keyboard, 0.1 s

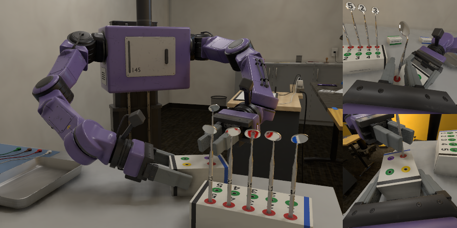R 22 267 624, 94 35 7, 8 0 -100, 84. L 80 201 607, -67 26 -70, -72 0 69, 26. Camera 1104, 0 22 98, 100 0 0

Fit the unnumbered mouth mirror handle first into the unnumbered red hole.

R> x16 L> d1 w1
